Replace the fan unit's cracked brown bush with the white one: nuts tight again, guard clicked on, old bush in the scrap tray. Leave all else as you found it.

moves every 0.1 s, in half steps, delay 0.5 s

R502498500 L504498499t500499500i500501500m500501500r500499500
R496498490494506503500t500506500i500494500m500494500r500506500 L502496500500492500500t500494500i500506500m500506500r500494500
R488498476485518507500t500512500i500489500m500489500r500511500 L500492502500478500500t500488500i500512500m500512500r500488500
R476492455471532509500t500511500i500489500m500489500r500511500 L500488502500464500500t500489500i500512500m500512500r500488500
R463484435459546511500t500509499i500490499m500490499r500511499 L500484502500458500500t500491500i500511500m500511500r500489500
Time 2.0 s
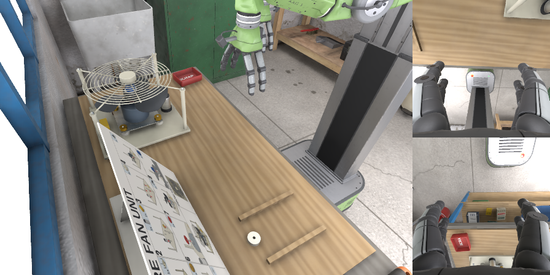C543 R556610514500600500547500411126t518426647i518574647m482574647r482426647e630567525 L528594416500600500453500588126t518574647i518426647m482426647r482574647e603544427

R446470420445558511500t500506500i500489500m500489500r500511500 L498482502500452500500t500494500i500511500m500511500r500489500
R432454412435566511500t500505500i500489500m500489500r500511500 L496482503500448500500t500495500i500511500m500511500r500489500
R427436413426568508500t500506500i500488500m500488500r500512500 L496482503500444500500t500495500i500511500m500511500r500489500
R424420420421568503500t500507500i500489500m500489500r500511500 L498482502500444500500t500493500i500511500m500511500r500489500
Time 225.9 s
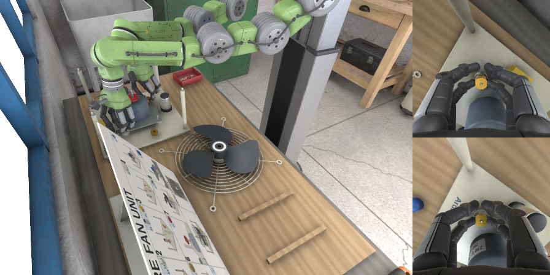C543 R447639460513598512587494451000t518492643i518505642m482517647r482482646e497585504 L429639411492599486413500550000t518509643i518495641m482483646r482517646e509578439

Rt500490503i500514504m500503500r500496500 Lt500515503i500481505m500496500r500503500
R503498504t500492502i500511502m500503500 Lt500513503i500482505m500495500r500504500
Ri500506501m500503500r500497500 Lm500496500r500504500
Lt500502501m500497500
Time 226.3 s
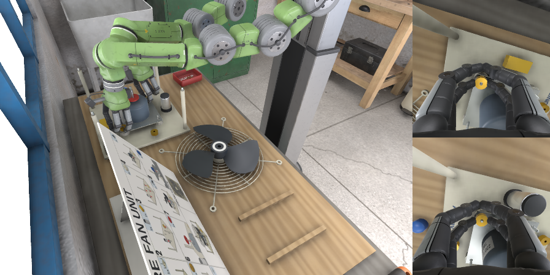C543 R448639459517598507565494424000t518491643i518504642m482518647r482483646e496588505 L428639412487599489435500576000t518508643i518497641m482483646r482518646e511579438

Rm500501500 Li500499500m500499500r500501500
hold
L504498501t500499500i500501500m500501500
hold
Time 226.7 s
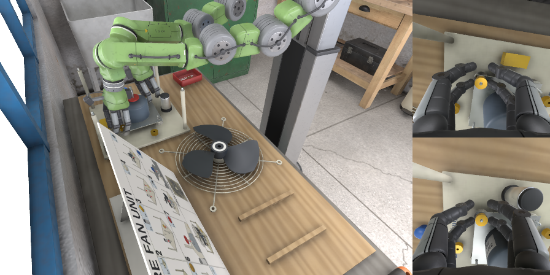C543 R448639459518598505555494417024t518479647i518520646m482521647r482479646e496589505 L427639412486599491444500583024t518521645i518481646m482479647r482521647e511579438

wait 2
Rt500497500i500503500m500502500r500498500 Lt500503500i500497500m500497500r500502500
R503492504 L502492502
R503468504r500498500 L503474504r500502500
R499444506500496502500i500502500m500502500 L503454506500496500500
R491436518498488502500m500501500r500499500 L505446515502486500500
R483444531498480502500 L503446528504476499500
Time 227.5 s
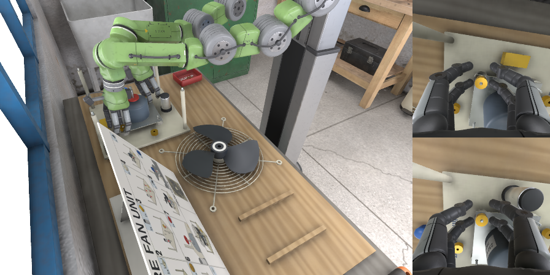C543 R448639459518598505555494417028t518478647i518522647m482523647r482477646e496589505 L428639412486599491444500583029t518522646i518478647m482478647r482523647e511579438

R469460548498470502500 L501440542508464499500
R459476558499462504500 L501430553510454496500
R452482567499456504500 L501426557510450496500
R451482569501452504500 L499426555508452497500
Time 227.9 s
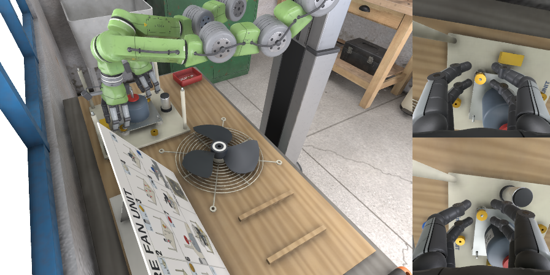C543 R448632460516598505557495418034t518475647i518525647m482525647r482475647e496585505 L427633413486599491443500582034t518525646i518475647m482475647r482525647e511577438

R449480571501450506500 L502438546508458497500
R449480571501450506500 L504450536506468497500
R451482571503450504500 L505474519
R452482567503452504500 L503490508502496500500
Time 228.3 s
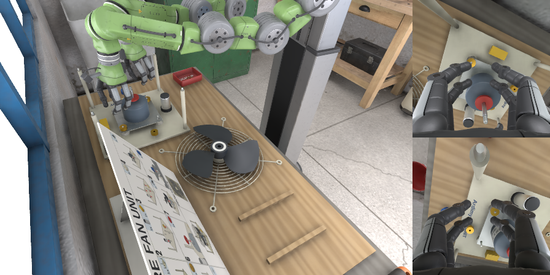C543 R441625468513599507572495431035t518475647i518526647m482525647r482475647e494578509 L428622420489599493425496566034t518525646i518475647m482475647r482525647e510571441

R459484556503460504500
R470488541503470504500 L504498497500500500500
R486494525502484502500 L504498499
R497496509
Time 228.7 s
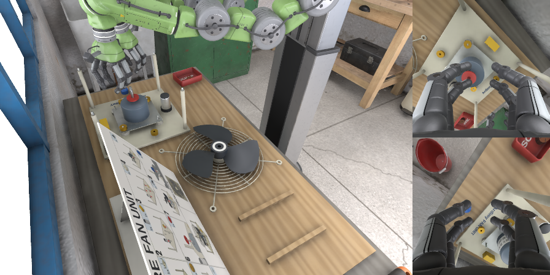C543 R429621485506599511593498465035t518475647i518526647m482525647r482475647e491574515 L427608431493600495408495539035t518525646i518475647m482475647r482525647e507563445

hold
hold
hold
hold
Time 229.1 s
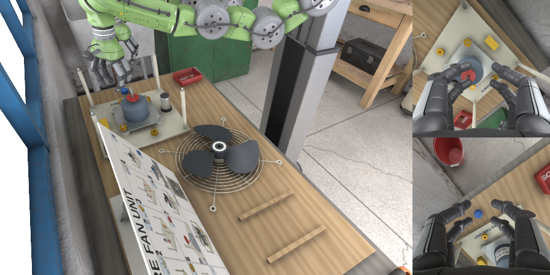C543 R420618495502599513600500490035t518475647i518526647m482525647r482475647e488570520 L427608431493600496408495538035t518525646i518475647m482475647r482525647e507562445

R504500499 L504500499
hold
hold
L504498499
hold
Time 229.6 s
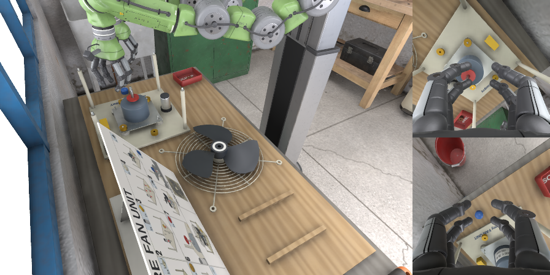C543 R420618496501599514600500491035t518475647i518526647m482525647r482475647e488570520 L427608431493600496408495539035t518525646i518475647m482475647r482525647e507562445

hold
B500500505
B500500518
R504498499 B500500536
B501500552
B501500561
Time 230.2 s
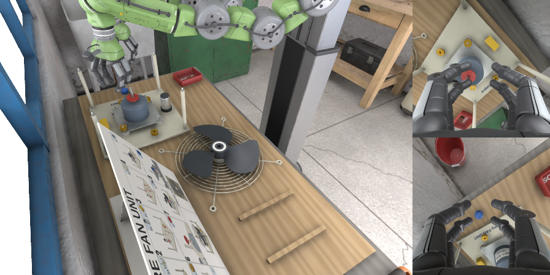C543 R420618495501599514600500491035t518475647i518526647m482525647r482475647e488570520 L427608431493600496408495539035t518525646i518475647m482475647r482525647e507562445

B501500562
B500499555
B500499543
B500500524
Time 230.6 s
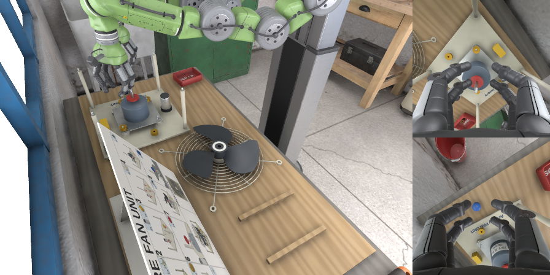C543 R421618484501599513600500498035t518475647i518526647m482525647r482475647e488570516 L433608420494600495405496532035t518525646i518475647m482475647r482525647e510562442

hold
hold
hold
hold
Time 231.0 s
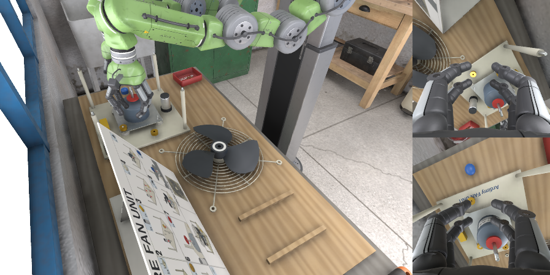C543 R427618459498599514599500513035t518475647i518526647m482525647r482475647e488570499 L448608397494600494402495517035t518525646i518475647m482475647r482525647e523562430

hold
hold
R488514512500488502500 L500514514502488500500
R472534525502478502500 L495532529504472499500
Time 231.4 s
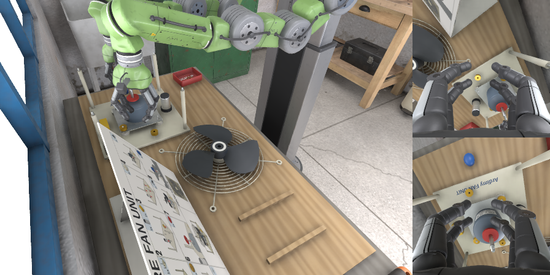C543 R430618453498599514598500517035t518475647i518526647m482525647r482475647e489570495 L453608392495600494401495513035t518525646i518475647m482475647r482525647e526562427

R458550538502468502500 L491550544506460499500
R452552540502466502500 L488556551506454497500
R461544533502470502500 L487562555508450497500
R475534522502480502500 L489558553506450497500
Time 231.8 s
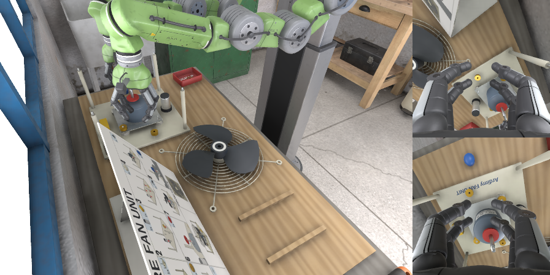C543 R429618453498599514599500517035t518475647i518526647m482525647r482475647e488570495 L453608392495600494401495513035t518525646i518475647m482475647r482525647e526562427

R490534512500490502500 L493550544506458497500
R501536504500496502500 L495534531504468499500
R504524499 L499516518502482500500
hold
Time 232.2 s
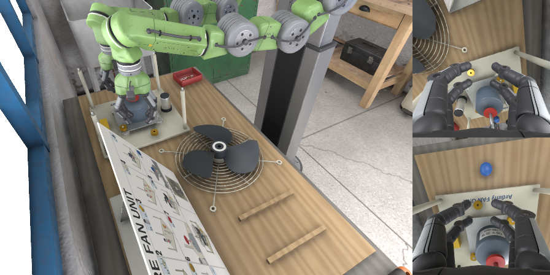C543 R420629460494599515592500539035t518475647i518526647m482525647r482475647e486575497 L451619401498600497402497482035t518525646i518475647m482475647r482525647e524568430

hold
hold
hold
R504512499 L520502501495500495500
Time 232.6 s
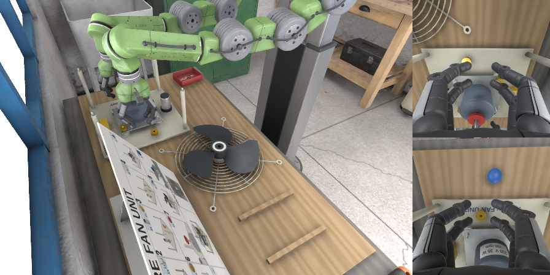C543 R417635462492599515589500546035t518475647i518526647m482525647r482475647e485579499 L448628409500600500409500458035t518525646i518475647m482475647r482525647e522573434

R502526498 L536506500490500489500
R504530499 L545508501486500486500
R502520500t500504500i500497500m500497500r500503500 L545506501485500484500
R504512501t500506500i500495500m500495500r500505500 L537510502488500488500
R502504502t500506500i500495500m500495500 L524514500492500491500
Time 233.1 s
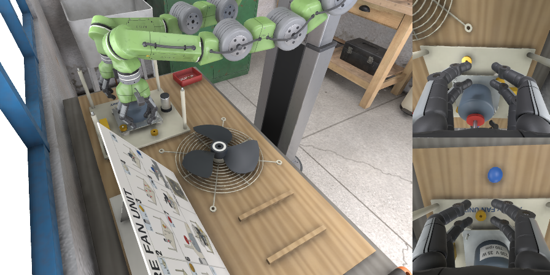C543 R417637462492599515589500546035t518475647i518526647m482525647r482475647e485580499 L448629410501600500411500455035t518525646i518475647m482475647r482525647e522573434

Rt500505500i500495500m500495500r500505500 L512524500
Ri500495500m500495500r500505500 L506528501
Rt500505498i500494498m500493498r500506498 L504522501
Rt500510496i500487495m500486495r500514495
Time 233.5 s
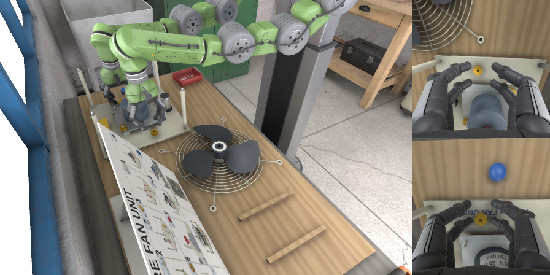C543 R417642461492599515589500546034t518476647i518525647m482525647r482475647e485583499 L456631410509599491411504455035t518525646i518475647m482475647r482525647e525577437

Rt500499500i500499500m500498500r500502500
R504490501t500496502m500498500
R504466501r500502500
R502444500500498500500t500498501r500503500
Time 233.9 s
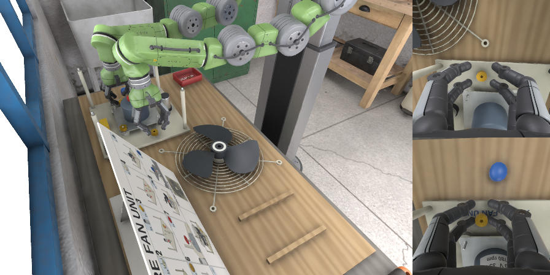C543 R417643461492599515589500546019t518483647i518518647m482519647r482481647e485583499 L459636409513598488411506455035t518525646i518475647m482475647r482525647e525579438

R501442494500490500500m500497500r500504500
R500454486500476498500m500496499r500504499
R498466474498458498500r500505499
R496474466498440498500t500499500i500502501m500497499r500503499 L502498500
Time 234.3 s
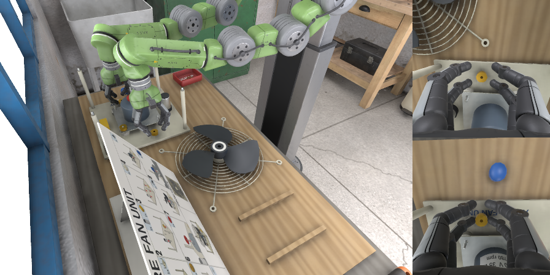C543 R418642462492599515589500546015t518484646i518515646m482519647r482481647e485583499 L459637409513598488411506455035t518525646i518475647m482475647r482525647e525580438

R495478460498428498500m500497498r500503498
R495476456498424500500i500502500
R492474455498422502500
R495476456500424502500e493482485
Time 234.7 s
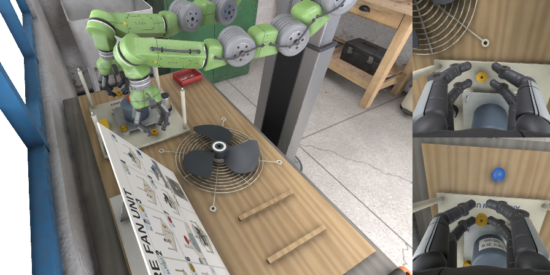C543 R417632459491599513583500556017t518483647i518516646m482519647r482482648e484578498 L459637409513598488411506455035t518525646i518475647m482475647r482525647e525580438

R496478464501436504500e494486487
R497484472501450504500e494488491
R497488484498472502500e495490495
R501496496m500496499e496496499
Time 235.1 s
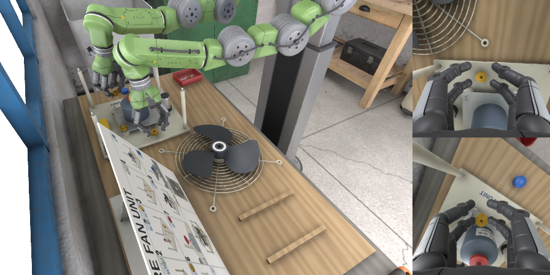C543 R415628452487599507550500586020t518482647i518518647m482519647r482482647e484573495 L459637409513598488411506455035t518525646i518475647m482475647r482525647e525580438

Re498500500
hold
R504500501 L504500501
R504510501 L506512499
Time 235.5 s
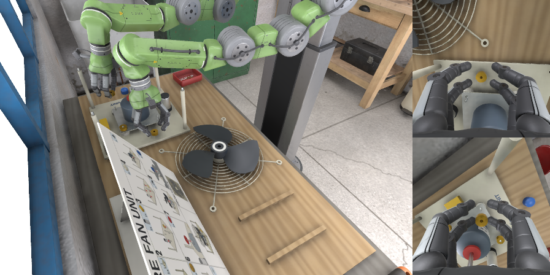C543 R413623443483599500503500600020t518482647i518518646m482519646r482482647e483570492 L459637409513598488411506455035t518525646i518475647m482475647r482525647e525580438

R503522504 L506526499
R503532504 L506528499
R502536502 L506522499t500498500i500503500m500503500r500497500
R502536502 L504514501t500496500i500505500m500505500r500495500
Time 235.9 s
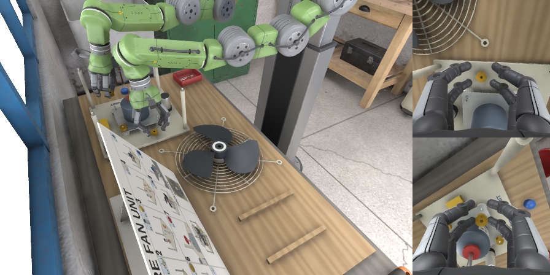C543 R413623443483599499502501600020t518482647i518518646m482519646r482481647e483569492 L459637409513598488411506455035t518525646i518475647m482475647r482525647e525580438

R502528502 L504506501t500496500i500505500m500505500r500495500
R504518501 Lt500496500i500505500m500505500r500495500
R504510501r500504499 Lt500496500i500505500m500505500r500495500
R504506501 Lt500498500i500501500m500501500r500499500
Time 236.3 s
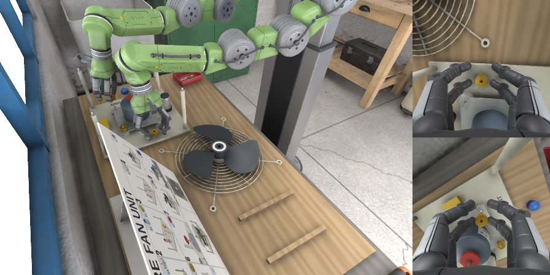C543 R413628443483599500502501600020t518482647i518518646m482519646r482481647e483572493 L459641409513598488411506455035t518525646i518475647m482475647r482525647e526582438

R502506502 Lt500497499i500506498m500506498r500494498
R502506502 L504498499t500492497i500513495m500514495r500486495
R502508502 L504492499t500487495i500520491m500522491r500478491
R504508501m500496499 L504468501t500488495i500517492m500522490r500478490
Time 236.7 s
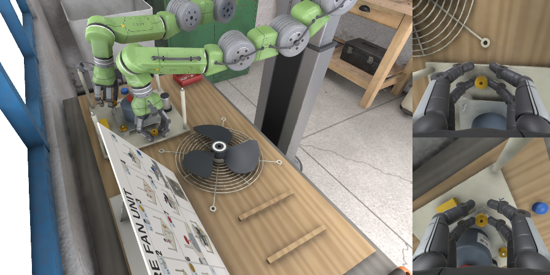C543 R413634443483599499502501600020t518482647i518518646m482519646r482481647e483575493 L459643409513598488411506455024t518520646i518480647m482480647r482520647e526583438

R504508501 L505444503500498500500t500494497i500509496m500520491r500479491
R504506501 L504440510500490502500t500508504i500486506m500500501r500499501
R505504503500506500500 L507452515500476502500
R505502505500534500500 L509466527500456502500
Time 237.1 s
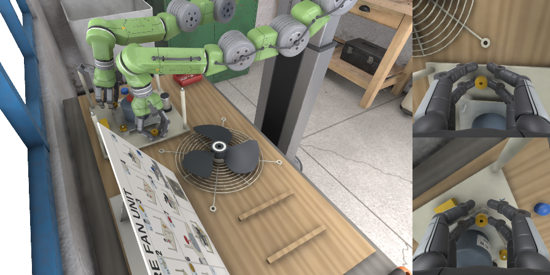C543 R413636443483599500502501600020t518482647i518518646m482519646r482482647e483576493 L459643409513598488411506455008t518514644i518490644m482482646r482518646e526583438

R506500509500568500500 L510474537502440502500t500504501i500493502m500501500r500499500
R506498511500586500500 L512476545502430502500
R508498511502588500500t500497500i500502500m500498500r500502499 L512476547502424500500m500501499r500499499e497486509
R510498511502588500500t500496500i500504500m500501500r500499499e487482486 L512476549502422498500m500502499e501470508
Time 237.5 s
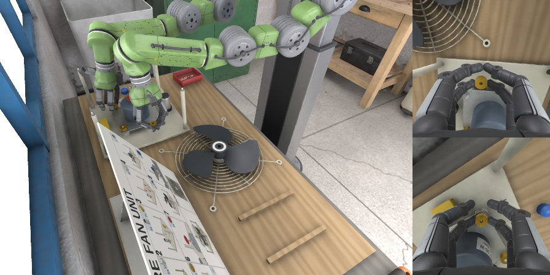C543 R413638443483599500502501600020t518482647i518518646m482518646r482481647e483577493 L459634410513599489414505450004t518512644i518492643m482482647r482519647e526580438

R510498511500582502500e485480484 L514478546502424498500r500498499
R507498507500552502500m500501499r500498499e488484490 L513480540501436496500m500502499r500498499
R507496505500520500500m500501499r500498500 L509484531501452496500
Rm500501499 L507490517502472498500
